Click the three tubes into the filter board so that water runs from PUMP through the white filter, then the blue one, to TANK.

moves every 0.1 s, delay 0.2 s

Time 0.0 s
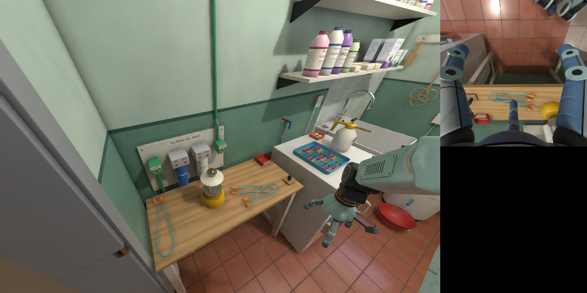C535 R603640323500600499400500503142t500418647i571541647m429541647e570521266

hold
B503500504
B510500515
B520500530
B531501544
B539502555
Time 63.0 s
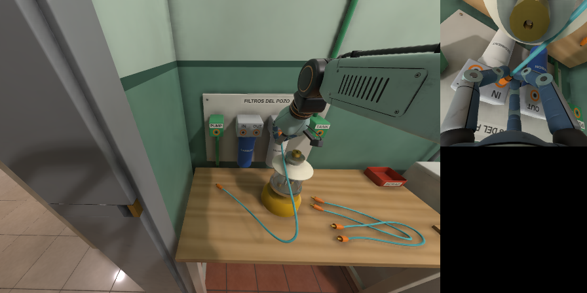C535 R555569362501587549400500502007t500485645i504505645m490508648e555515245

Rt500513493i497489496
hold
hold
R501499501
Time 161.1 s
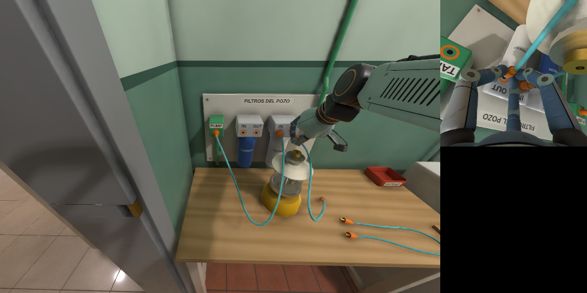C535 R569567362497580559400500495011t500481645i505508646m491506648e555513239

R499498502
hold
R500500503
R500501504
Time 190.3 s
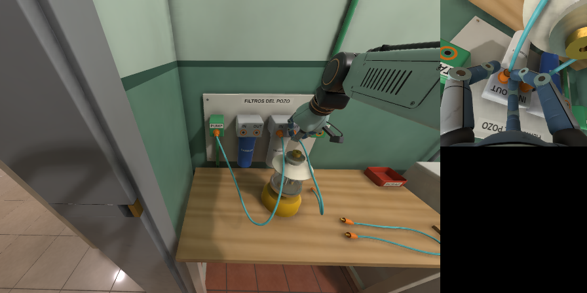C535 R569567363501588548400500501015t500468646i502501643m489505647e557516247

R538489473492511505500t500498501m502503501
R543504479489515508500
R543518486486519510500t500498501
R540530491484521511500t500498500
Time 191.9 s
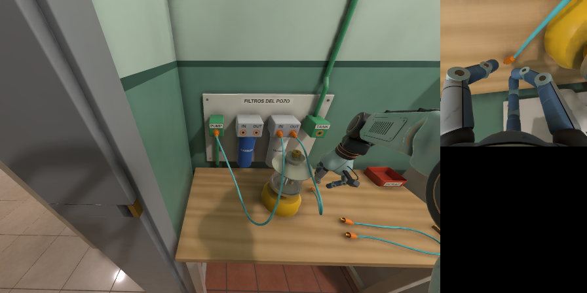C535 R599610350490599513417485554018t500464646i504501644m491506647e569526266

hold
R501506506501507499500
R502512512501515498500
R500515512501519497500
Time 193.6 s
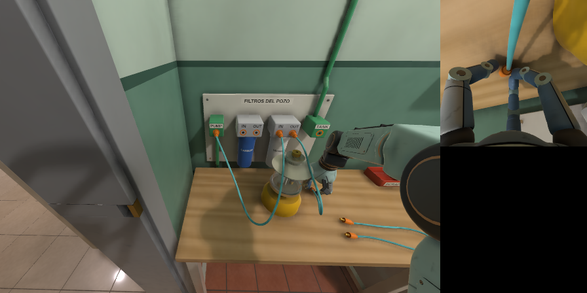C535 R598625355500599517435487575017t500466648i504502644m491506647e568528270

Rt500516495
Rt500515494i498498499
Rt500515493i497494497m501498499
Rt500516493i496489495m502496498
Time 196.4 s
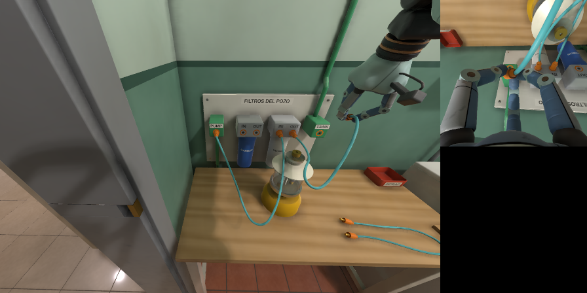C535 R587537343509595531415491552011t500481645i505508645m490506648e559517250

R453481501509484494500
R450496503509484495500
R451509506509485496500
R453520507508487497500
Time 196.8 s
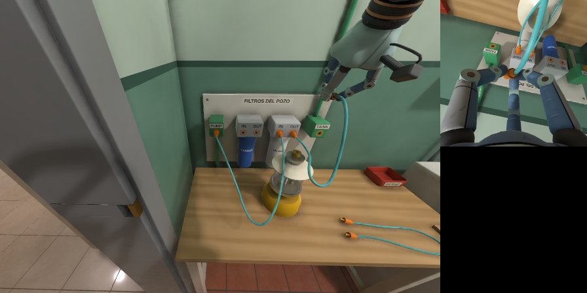C535 R568525344510589544405496530011t500481645i505508645m490506648e556515243

R455528508508489498500
R459534510507490498500
R462537510506490499500
R465541511505491499500
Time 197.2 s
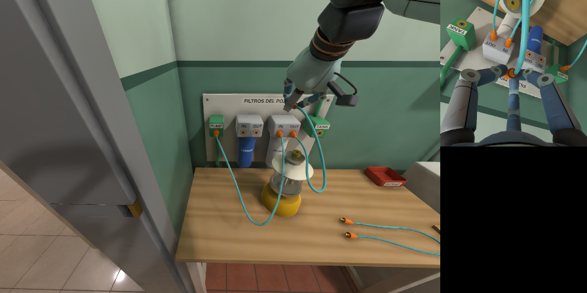C535 R548534347505582557401498512011t500480645i505508645m490506648e557512232

R468543511505493499500
R472546511504494500500
R476546511503495500500
R482544512502497500500
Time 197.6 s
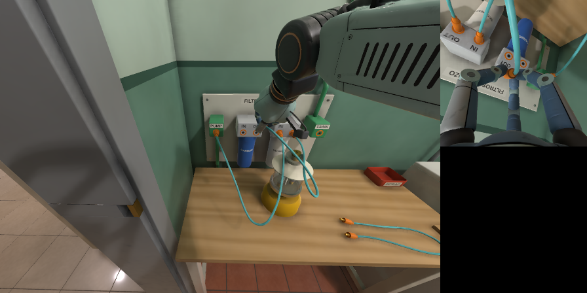C535 R533552352500578563400500499011t500480645i505508645m491506648e559512230

R486539511501498501500
R492531508
R496524506
R499513504
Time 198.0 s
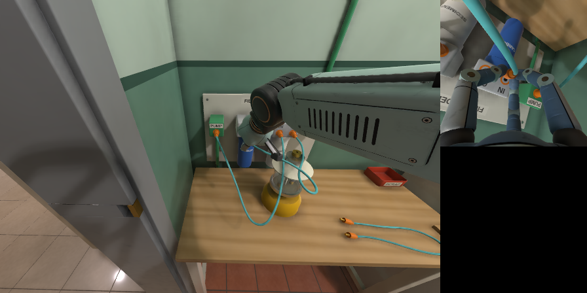C535 R526570357497576565400500495011t500480645i505507645m491506648e558512234

hold
hold
hold
hold
R498494502502500500500
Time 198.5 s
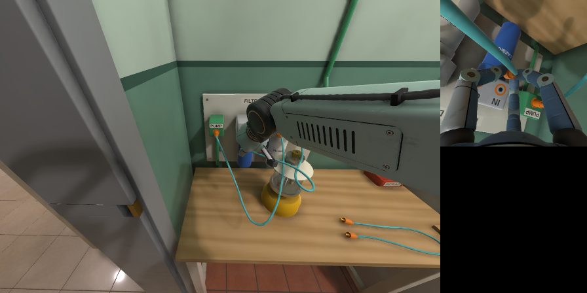C535 R525574358496576565400500495011t500480645i505507645m491506648e557513237

R495488504504501500500
R495486506507502500500
R496488507509501499500
R497493508507501499500
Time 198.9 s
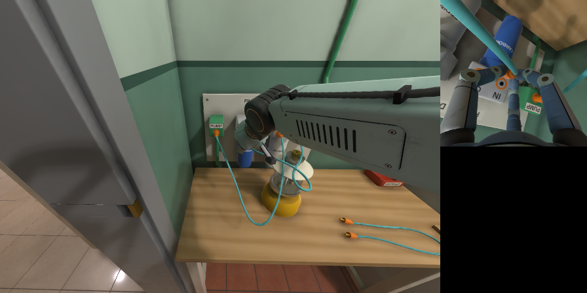C535 R524571360497573568400500496011t500480645i505507645m491506648e557513237

R498496508504501500500
R499499506
hold
hold
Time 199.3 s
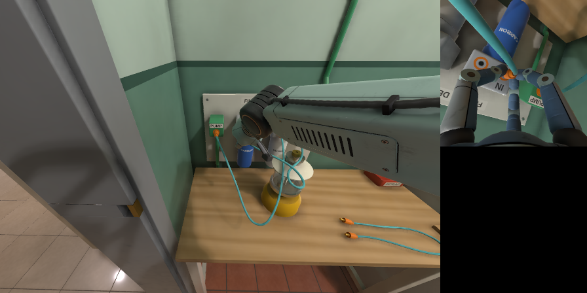C535 R523568363499567574400501497011t500480645i505507645m491506648e557513237

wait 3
R500499502500500501500
R500499503
R500500504
R499501504500501500500
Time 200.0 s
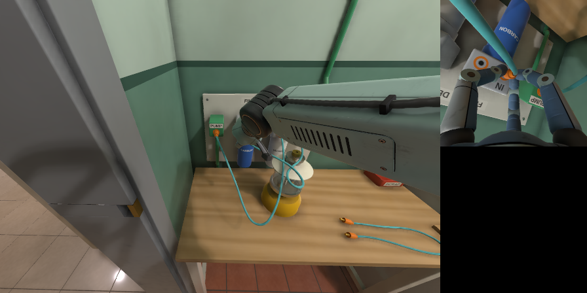C535 R523568364498567574400501497011t500480645i505507645m491506648e557513237

R499500503
R500500503
R501500503
R500500503
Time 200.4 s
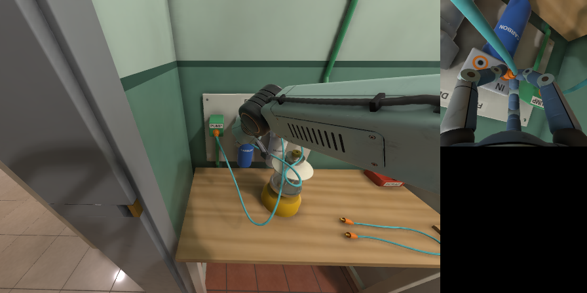C535 R522568365499567574400501497011t500480645i505507645m491506648e556513239

R500500503
R501500504
R500500505
R499500505
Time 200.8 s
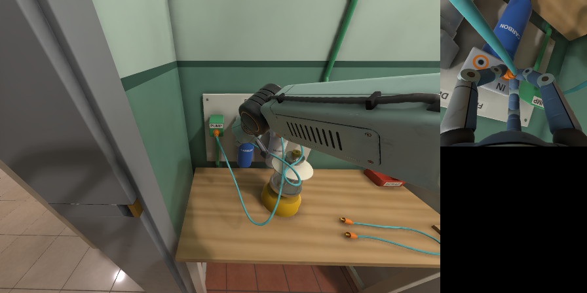C535 R523568366499567574400500498011t500480645i505507645m491506648e556514240

hold
R500500503
R500500504
hold
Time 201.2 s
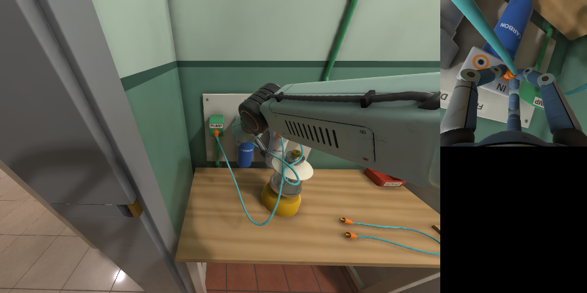C535 R523568367499567574400500498010t500480645i505507645m491506647e555514240

hold
R500500504
R499499504
R499500505
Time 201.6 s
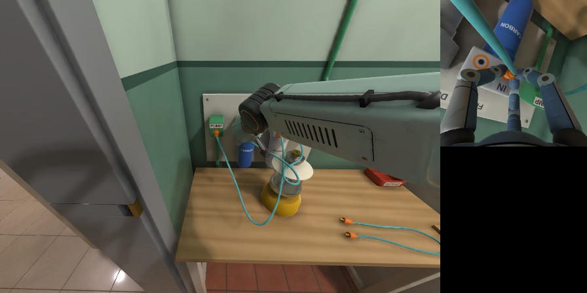C535 R523568367499567574400500498010t500480645i505507645m492506647e555514241

R499501505
R499501505
hold
R500500505
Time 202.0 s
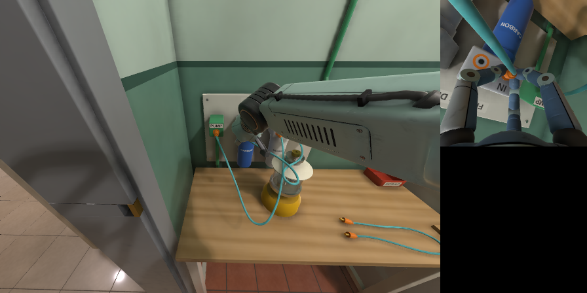C535 R523568368499567574400500498010t500480645i506507645m492506647e555514241

Rm501492498
hold
R499501505
Rt500497499i502501500m500499500
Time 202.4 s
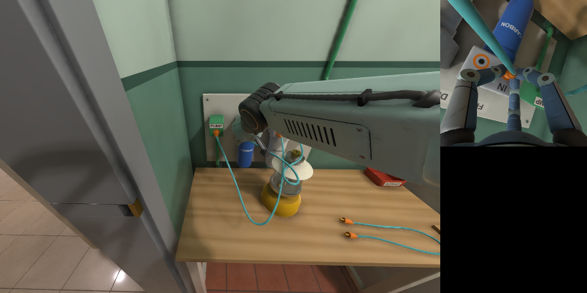C535 R523568368499567574400501498010t500480645i506507645m492507647e555514241

Rt500494499i503502500
Rt500495498i504503500
Rt500494498i502502500
Rt500492500i499500500m497500501
Rt500494502i498499500m495500502
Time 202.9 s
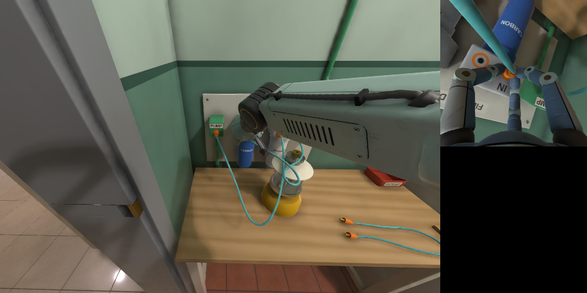C535 R523568368499567574400500498015t500475644i509508645m494507646e555514242

Rt500498502m494500502
Rm492500503
Ri499499500m492500504
Rm491500504
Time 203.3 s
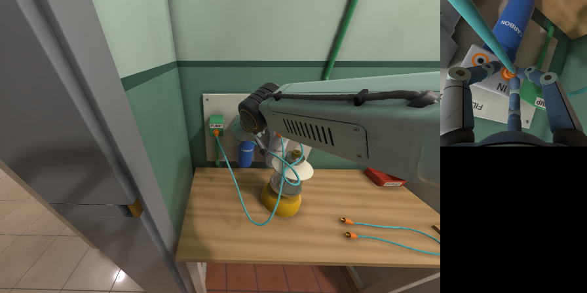C535 R523568368498567574400501498019t500469645i508508645m493506647e555514242

hold
Rm490501503
hold
R500500502499500500500m491500502
R499500500494501500500
R499499497488502500500
R498499494485502501500
R499499492485502501500m497501501
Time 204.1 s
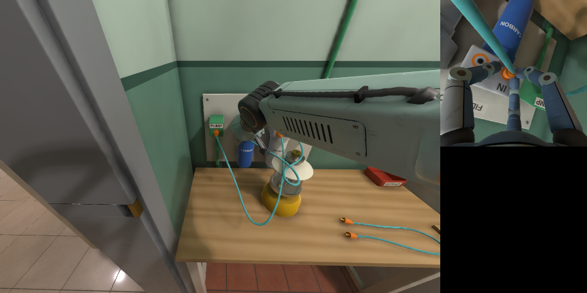C535 R522568368499569572400500498019t500469645i508508645m492506647e555514243

R500499491485502500500m503501500
R501499490486501500500t500499501i500499500m505500498
R500500494492501500500t500498501i500498501
R500500498497501500500t500498501i501498501
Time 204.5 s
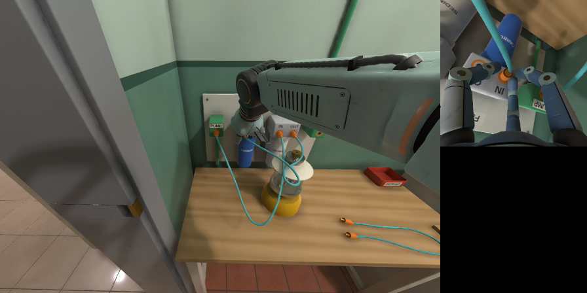C535 R522568364500583555400500501022t500469645i508508645m486507649e552516248

R500500500499500500500
R500500500
Rt500499500
hold
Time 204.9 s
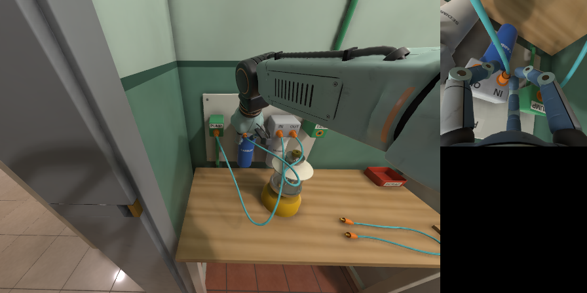C535 R522568362501588548400500502021t500467646i509506646m490506647e551517250

Ri495497498m501499500
hold
Ri496497498
hold
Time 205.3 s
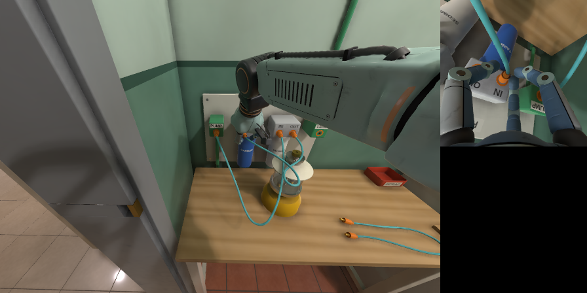C535 R522568362501588548400500502020t500466646i507504646m491506647e551517250

hold
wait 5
Rt500505503
Rt500509500
Rt500513497
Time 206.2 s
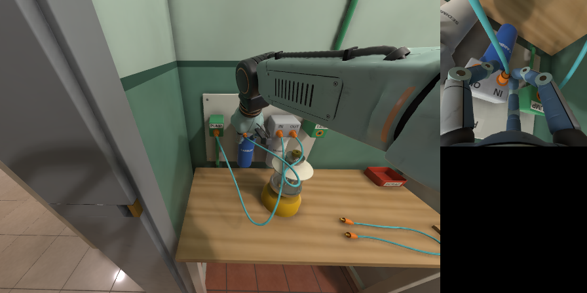C535 R522568362501587548400500502018t500466646i505502645m490506647e551517250

Rt500516495
Rt500513496
Rt500512496m501499499
Rt500512496m502496498
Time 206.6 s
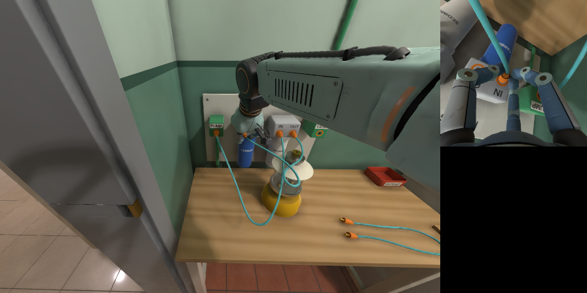C535 R522568362501587548400500502010t500478645i505502645m490506647e551517250

Rt500512496i498498499m503493497
Rm505490496
Ri498495498m505488495
Ri497493497
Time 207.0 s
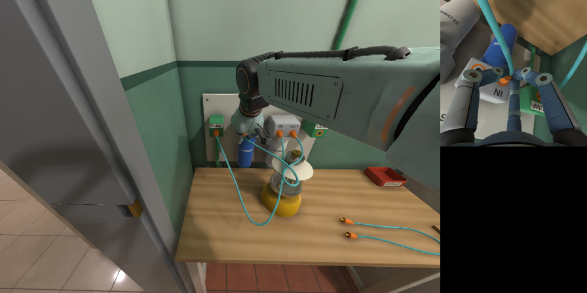C535 R522568362501587548400500502007t500484645i504504645m490508648e551517250

Ri497491496m506488495
hold
R501501501
hold
R501502502
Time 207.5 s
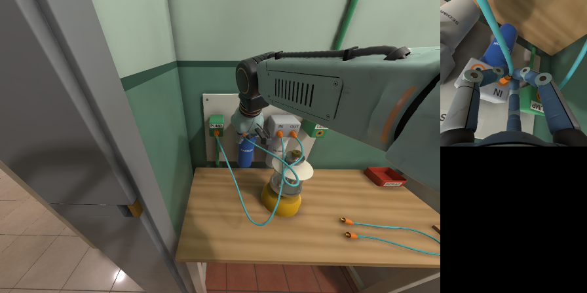C535 R522568362501587548400500502007t500484646i504503645m490507647e551517250

R501502504
R500501505
R500500506i498500499
Ri497501499m504490496
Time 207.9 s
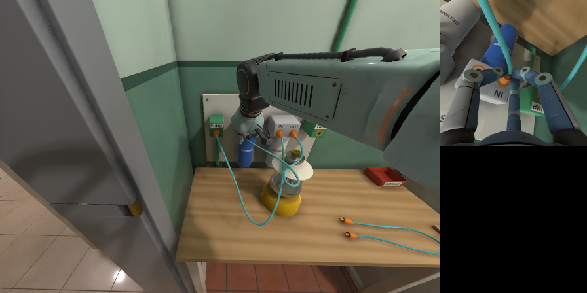C535 R523568363501588548400500502007t500483646i505502645m492507647e551517251

Ri495501498m503490496
Ri494499497
Ri493498496m501490497
Ri496498498
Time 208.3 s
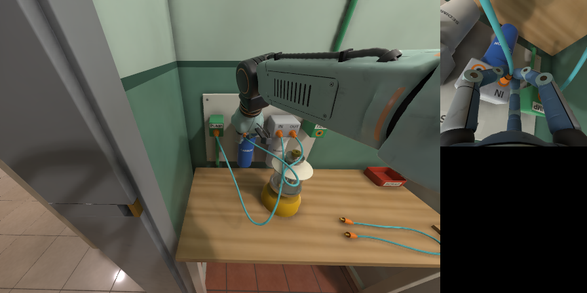C535 R523568363501588548400500502007t500483646i505504645m492508647e551517252

R500501504i499498499
R500501505i498497499
R500501507i496495498
R500501508i495494497m501491498
R500501509i493494495
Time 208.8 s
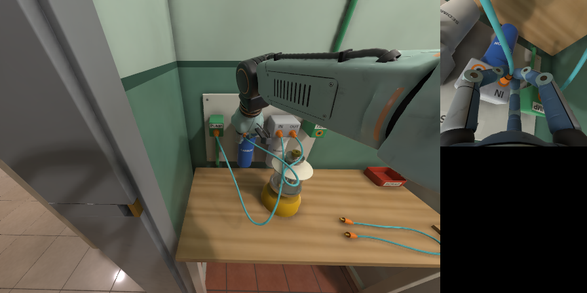C535 R523568364501588548400500502007t500483646i505503645m492508647e551517252

R499501510i491494494m499492499
R499502510
R500502509
hold
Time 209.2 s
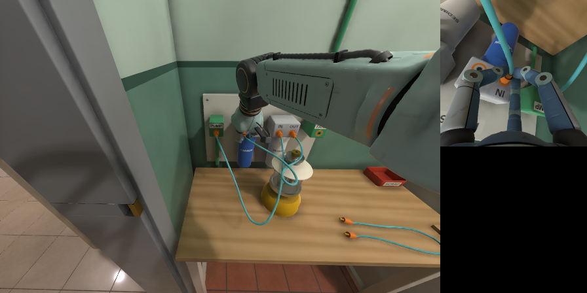C535 R523568365501588548400500502006t500483646i506503645m494507646e550518254

hold
R500501503
R500501499
R499500497
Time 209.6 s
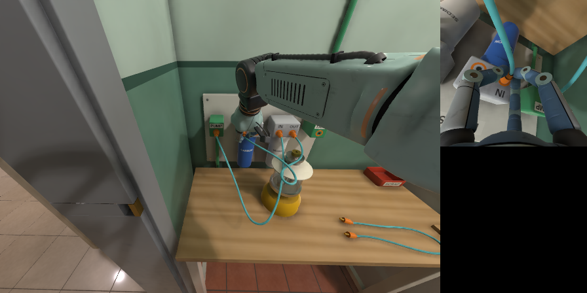C535 R523568366501588548400500502006t500483646i506503645m493508646e550518254

R499500497
R499500497i499498499m501492498
Ri500498498
Ri500497498m503492497
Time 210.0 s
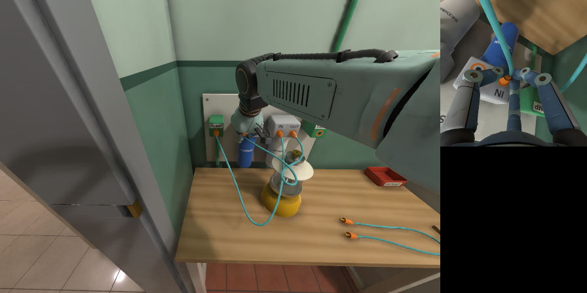C535 R522568364501587549400500502006t500483646i503503645m491508647e551517252

Ri500496497
Rt500494500i499495498m501496499
Rt500495498i498494497m502494498
Rt500494498i496494498m503492497
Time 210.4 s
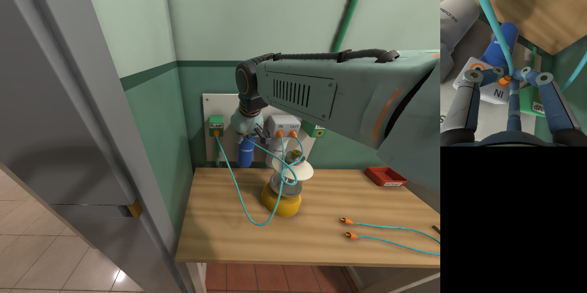C535 R522568364501587549400500502007t500483646i505503644m491508647e551517251

Rt500494498i495498499m504492496
Rt500491500i494500500m506492496
Rt500490502i495504501m507493496
Ri496507500m507494496
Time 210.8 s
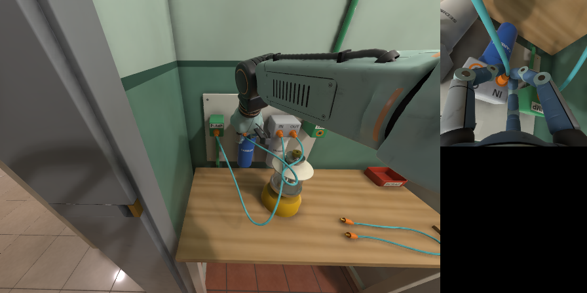C535 R522568364500588548400500502011t500475644i504499643m490504647e551517251

Rt500497502i501502500m501501500
Rt500499501
Rt500499500
Rm501498498
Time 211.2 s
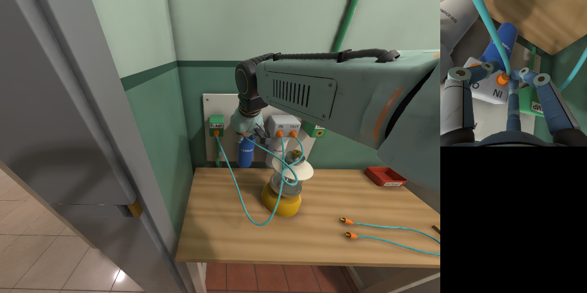C535 R522568364501588548400500502016t500467646i503502645m491506647e551517251

Rt500499500m502496498
Rm503494497
R501498500m503493497
R502486497503500501500m504492497
R504472495506500502500m504492497
R513461499509502502500
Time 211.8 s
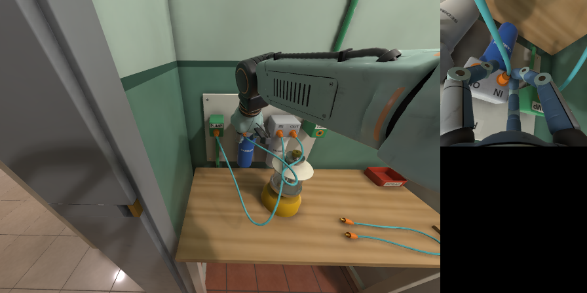C535 R522567363500587549400500502017t500466646i504502645m491505646e551517251

R521458507512503500500t500499500m501502500
R526465512517500494500m500505501
R528473513521496488500
R529482511522494484500m500504501
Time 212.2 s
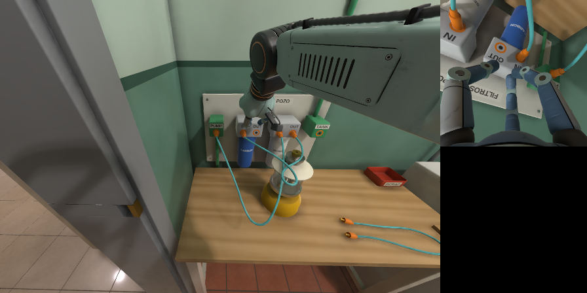C535 R529551365501578562400499504017t500465646i505502645m492500645e554515245

R530487509521492482500
R530492507519491481500
R530496505517490480500i499500499
R531499502516488478500
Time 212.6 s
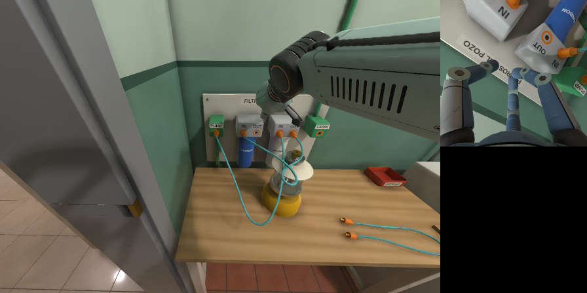C535 R542543370509554583403522496018t500465646i505502645m491505647e557513235

R530501499513488479500
R523502498508491484500
R513502498504495491500
R509501499502496494500
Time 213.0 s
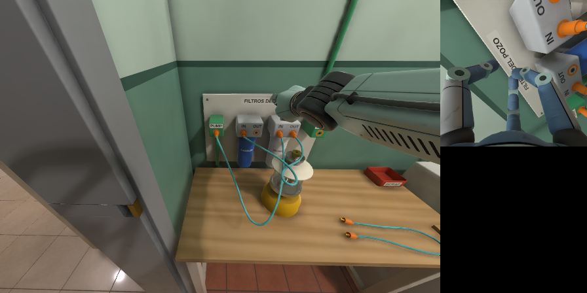C535 R555542372507533594415552488018t500465646i505502644m491505647e557511227

R511501499502497494500
R511501499502497493500
R509502498502496494500
R509503498501496494500
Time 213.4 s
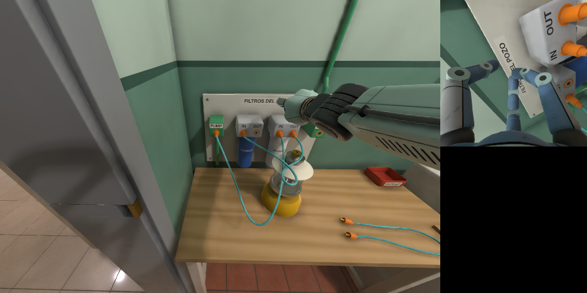C535 R559542371504528596422561486018t500465646i505502644m491505647e556511225

R516504496500493490500
R527508491500488484500
R535513485498484480500
R537515482495482479500
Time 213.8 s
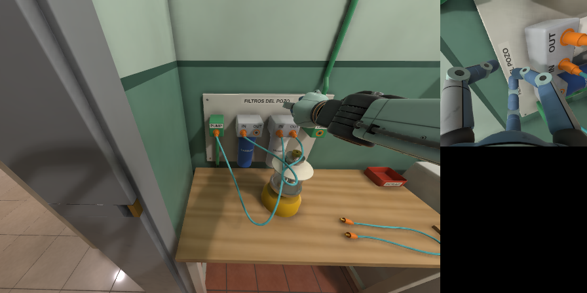C535 R565544370499526597433571480018t500465646i505502644m491505647e554511224

R537519479491482480500
R536521476488482482500
R534523473485481485500
R533525471482481488500
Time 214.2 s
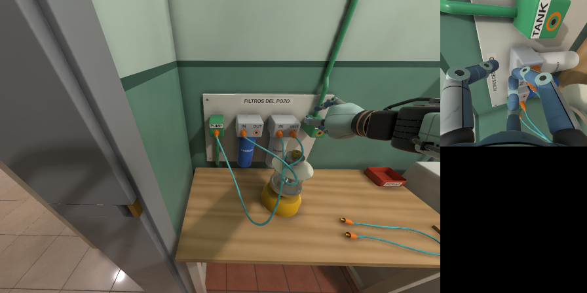C535 R580551361483537591464584459018t500465646i505502644m491505647e550512228

R532526470480482491500
R531528468478482493500
R529529466477483496500
R526530466476485499500
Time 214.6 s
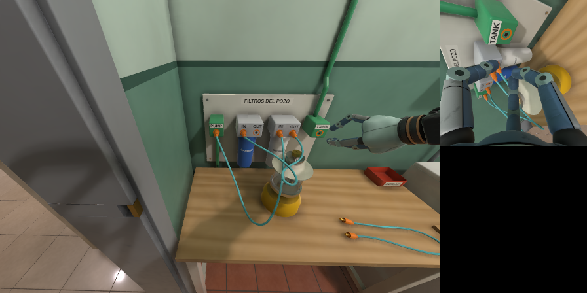C535 R594563347469563571493573432018t500465646i505502644m491505647e554513238

R524532466475486502500
R523534466475487504500
R522537466475488507500
R519539465475490509500
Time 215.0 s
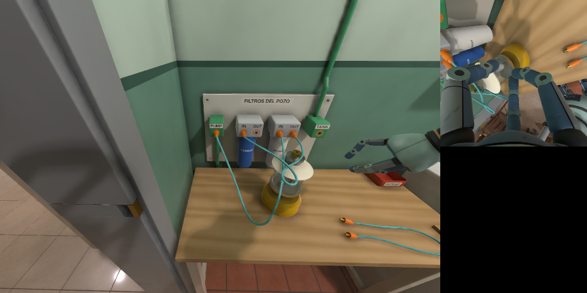C535 R606577330456583536511544411018t500465646i505502644m491505647e566517249

R517542465477495511500
R514543466483503512500
R511543468487507512500
R507540474490507511500
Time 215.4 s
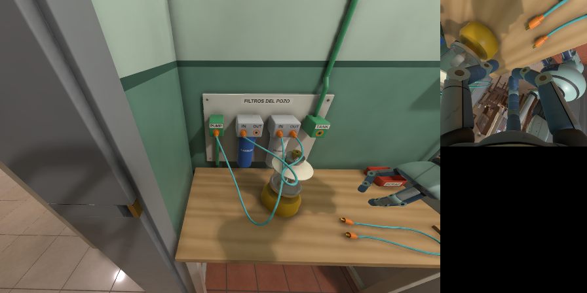C535 R614594314442582502516514402018t500465646i505502644m491505647e581525259

R502534484492504509500
R499528491494502507500
R498519496496501505500
R499508499
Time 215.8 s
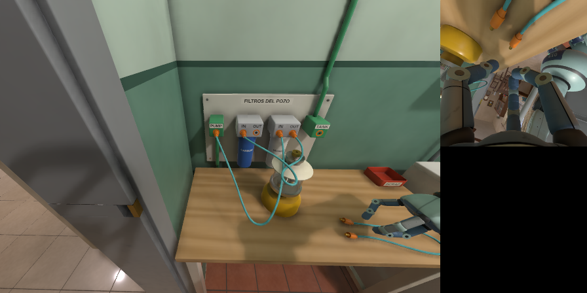C535 R616610303430571497506502400018t500465646i505502644m491505647e591531262

hold
R500500500
hold
R497506501500502502500
R492517503501505505500
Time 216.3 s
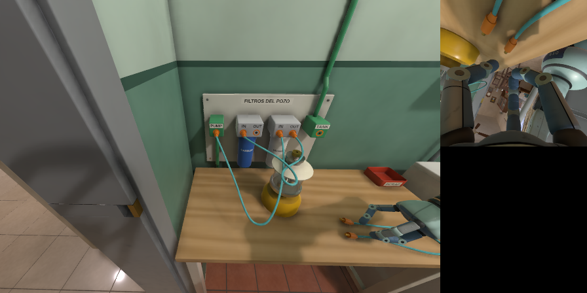C535 R616613303428569496505499400018t500465646i505502644m491505647e594533264

R491524504501505506500
R493525503
R496522501500501501500
R498517500
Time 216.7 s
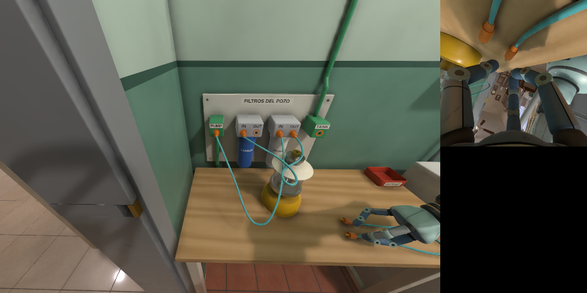C535 R613619304424565500500500400018t500465646i505502644m491505647e596535265

R500511500
hold
hold
Ri502500501
